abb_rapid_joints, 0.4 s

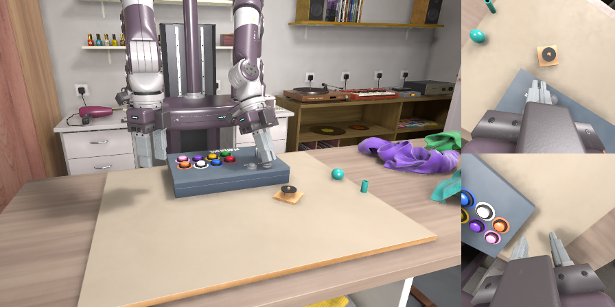R joints -1 15 33 86 0 45 -51, 465 -185 106, 0 0 -100, 78 -62 0, 45. L joints -22 5 48 92 -55 23 93, 482 99 85, 43 17 -89, 38 -92 0, 4. Torso joints 684. Base. Camera 1133 -193 353, -90 26 -34, 28 96 0
T_ROB_R: MoveAbsJ [-0.6,15.1,33.0,86.4,-0.2,45.3,-50.6], vmax, fine, tool0;
T_ROB_R: g_MoveTo 45.3;
T_ROB_L: MoveAbsJ [-21.7,5.4,47.9,92.1,-54.8,23.0,93.2], vmax, fine, tool0;
T_ROB_L: g_MoveTo 4.3;
Set_torso [684.3];
Set_base [0.0,0.0,0.0];

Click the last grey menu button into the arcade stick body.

T_ROB_R: MoveAbsJ [-0.6,15.3,32.8,86.2,-0.2,45.6,-50.7], vmax, fine, tool0;
T_ROB_L: MoveAbsJ [-21.6,5.9,47.7,92.2,-54.2,22.9,92.6], vmax, fine, tool0;
T_ROB_L: g_MoveTo 7.2;
Set_torso [682.9];
Set_base [0.1,0.0,0.0];
